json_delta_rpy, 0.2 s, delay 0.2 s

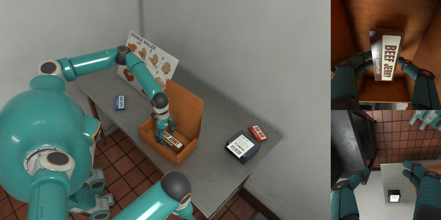R 383 -450 245, 14 5 -99, -39 92 -1, 78, tips 0 -48 146, 12 46 147, -12 47 147. L 491 -37 38, 10 -18 -98, 88 47 1, 51, tips 0 33 145, 12 -35 146, -12 -35 147. Base. Camera 253 -648 972, 23 63 -74, 95 -32 2

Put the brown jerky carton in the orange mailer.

{"left": {"position": {"x": -0.2, "y": 0.1, "z": -0.5}, "grip": 0.29}}
